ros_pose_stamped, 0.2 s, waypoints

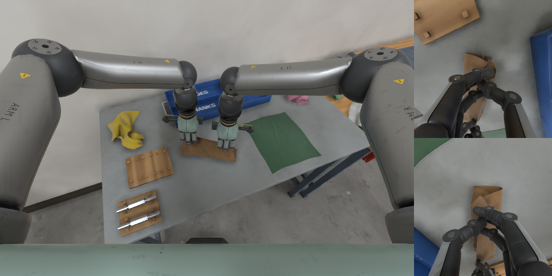R 532 -76 67, -1 -1 -100, -100 9 1, 0, tips 0 -3 142, 23 -8 139, 0 13 147, -23 -1 142. L 564 70 69, -1 0 -100, 100 -10 -1, 0, tips 0 -2 139, 23 9 139, 0 -14 148, -23 2 143. Base. Head 0 54. Camera 129 0 680, 58 0 -82, 0 -100 0
right_pose: {position: {x: 0.5320, y: -0.0758, z: 0.0667}, orientation: {x: 0.676, y: -0.737, z: -0.001, w: 0.006}}
right_gripper: {position: 0.0000}
right_thumb: {thumb_x: 0.0000, thumb_y: -0.0029, thumb_z: 0.1418}
right_index: {index_x: 0.0230, index_y: -0.0082, index_z: 0.1393}
right_middle: {middle_x: 0.0000, middle_y: 0.0127, middle_z: 0.1471}
right_ring: {ring_x: -0.0230, ring_y: -0.0014, ring_z: 0.1425}
left_pose: {position: {x: 0.5636, y: 0.0698, z: 0.0694}, orientation: {x: -0.741, y: -0.672, z: 0.003, w: 0.005}}
left_gripper: {position: 0.0000}
left_thumb: {thumb_x: 0.0000, thumb_y: -0.0021, thumb_z: 0.1393}
left_index: {index_x: 0.0230, index_y: 0.0087, index_z: 0.1392}
left_middle: {middle_x: 0.0000, middle_y: -0.0142, middle_z: 0.1483}
left_ring: {ring_x: -0.0230, ring_y: 0.0016, ring_z: 0.1430}
base: {forward: 0.0000, left: 0.0000, turn_left: 0.000}
head: {pan: -0.001, tilt: 0.949}

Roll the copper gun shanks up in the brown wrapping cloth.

right_pose: {position: {x: 0.5401, y: -0.0779, z: 0.0619}, orientation: {x: 0.675, y: -0.738, z: -0.001, w: 0.005}}
right_thumb: {thumb_x: 0.0000, thumb_y: 0.0192, thumb_z: 0.1260}
right_index: {index_x: 0.0230, index_y: -0.0075, index_z: 0.1393}
right_middle: {middle_x: 0.0000, middle_y: -0.0099, middle_z: 0.1379}
right_ring: {ring_x: -0.0230, ring_y: -0.0073, ring_z: 0.1387}
left_pose: {position: {x: 0.5729, y: 0.0707, z: 0.0630}, orientation: {x: -0.739, y: -0.673, z: 0.001, w: 0.005}}
left_thumb: {thumb_x: 0.0000, thumb_y: -0.0198, thumb_z: 0.1270}
left_index: {index_x: 0.0230, index_y: 0.0084, index_z: 0.1387}
left_middle: {middle_x: 0.0000, middle_y: 0.0105, middle_z: 0.1375}
left_ring: {ring_x: -0.0230, ring_y: 0.0099, ring_z: 0.1387}
base: {forward: -0.0001, left: 0.0001, turn_left: 0.000}
head: {pan: -0.003, tilt: 0.949}
